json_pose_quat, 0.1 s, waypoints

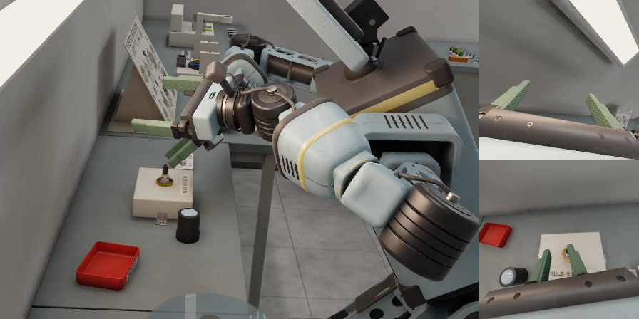R 511 -41 123, 67 21 -71, 31 -95 1, 32. L 501 287 355, 94 -31 -13, -24 -90 36, 110. Camera 336 1323 698, 2 -92 -38, -99 -6 9
{"right": {"position": [0.511, -0.041, 0.123], "rotation": [0.054, -0.914, -0.145, -0.374], "gripper": 0.032}, "left": {"position": [0.501, 0.287, 0.355], "rotation": [0.222, 0.751, 0.021, 0.621], "gripper": 0.110}}

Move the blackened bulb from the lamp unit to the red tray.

{"right": {"position": [0.517, -0.056, 0.124], "rotation": [0.060, -0.904, -0.133, -0.401]}, "left": {"position": [0.501, 0.288, 0.354]}}
